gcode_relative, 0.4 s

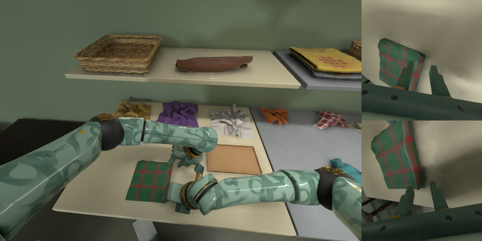R 286 57 861, 16 50 -85, 1 -86 -51, 33. L 417 60 860, 0 50 -87, 1 -87 -50, 33. Base. Head 6 46. Camera 135 8 1409, 69 7 -72, 10 -99 0

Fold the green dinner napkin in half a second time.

T1 G91 G1 X11.0 Y-4.1 Z35.3 A-9.6 B-0.6 C0.0 S37.7
T2 G91 G1 X11.4 Y-4.0 Z35.5 A-9.3 B-0.3 C0.0 S39.9
